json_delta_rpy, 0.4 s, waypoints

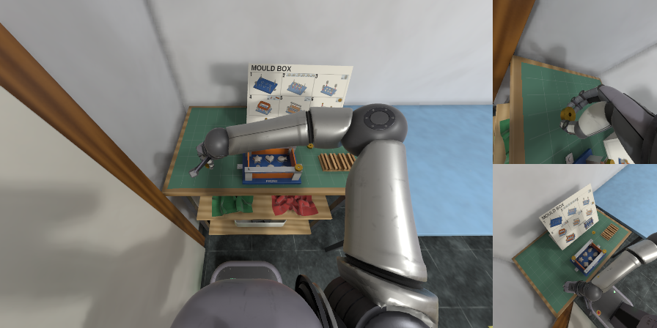R 457 131 890, 0 0 -100, 79 62 0, 20, tips 13 21 104, 20 55 105, 6 54 105, -8 34 49. Base. Head 0 54. Camera 124 -1 1351, 58 0 -81, 0 -100 0

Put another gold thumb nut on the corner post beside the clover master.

{"arm": {"position": {"x": 0.2, "y": -43.9, "z": 1.1}, "rotation": {"roll": 0.1, "pitch": 0.1, "yaw": 20.8}, "grip": 0.07, "thumb": {"thumb_x": 0.9, "thumb_y": 11.1, "thumb_z": -2.7}, "index": {"index_x": -1.0, "index_y": -6.6, "index_z": -2.0}, "middle": {"middle_x": -0.3, "middle_y": -5.6, "middle_z": -1.9}, "ring": {"ring_x": 0.0, "ring_y": 1.5, "ring_z": -2.1}}, "base": {"forward": -0.2, "left": -0.1, "turn_left": 0.0}}
